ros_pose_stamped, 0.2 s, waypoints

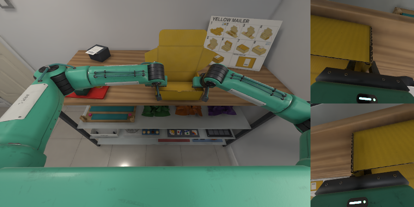R 614 -254 891, 55 -2 -83, 3 100 0, 9. L 620 -8 897, 56 -1 -83, 3 100 1, 34. Base. Head 0 52. Camera 129 -1 1355, 61 0 -79, -1 -100 0
right_pose: {position: {x: 0.6139, y: -0.2535, z: 0.8913}, orientation: {x: 0.014, y: 0.957, z: -0.006, w: 0.289}}
right_gripper: {position: 0.0093}
left_pose: {position: {x: 0.6202, y: -0.0084, z: 0.8968}, orientation: {x: 0.015, y: 0.956, z: -0.002, w: 0.293}}
left_gripper: {position: 0.0341}
base: {forward: 0.0000, left: 0.0000, turn_left: 0.000}
head: {pan: -0.006, tilt: 0.908}

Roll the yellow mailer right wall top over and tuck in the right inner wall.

right_pose: {position: {x: 0.6161, y: -0.2547, z: 0.8917}, orientation: {x: 0.014, y: 0.953, z: 0.000, w: 0.301}}
right_gripper: {position: 0.0016}
left_pose: {position: {x: 0.6145, y: -0.0084, z: 0.9274}, orientation: {x: 0.014, y: 0.957, z: -0.001, w: 0.289}}
base: {forward: 0.0001, left: -0.0001, turn_left: 0.000}
head: {pan: -0.007, tilt: 0.907}
